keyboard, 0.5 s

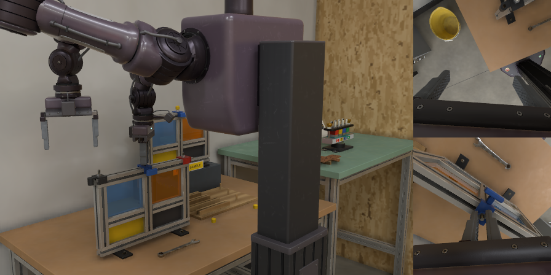R -204 344 1414, -1 100 0, -10 0 -99, 12. L -352 228 1131, 0 100 0, 97 0 26, 110. Base. Camera 1344, 0 19 98, 100 1 0

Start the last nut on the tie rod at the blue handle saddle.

R> a1 r1 e25 z11
